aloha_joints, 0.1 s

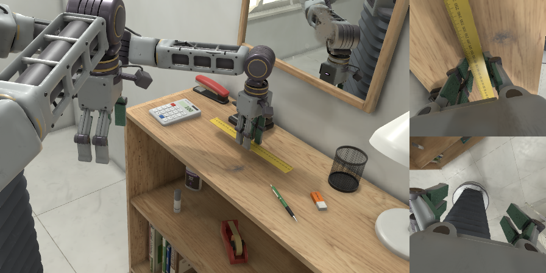R joints 104 26 -84 110 -75 97 -95, 429 12 281, 0 0 -100, 0 -100 0, 112. L joints 65 39 -54 56 63 -94 -35, 718 417 58, 1 -1 -100, -70 -71 0, 33. Torso joints 352. Camera 644 -643 753, -4 83 -55, 99 10 7
[1.142, 0.673, -0.935, 0.969, 1.099, -1.648, -0.613, 0.30, 1.808, 0.450, -1.466, 1.912, -1.301, 1.692, -1.652, 1.00, 0.352]

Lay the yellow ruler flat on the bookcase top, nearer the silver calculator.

[1.121, 0.700, -0.927, 1.020, 1.107, -1.654, -0.595, 0.21, 1.809, 0.449, -1.466, 1.912, -1.301, 1.692, -1.651, 1.00, 0.352]
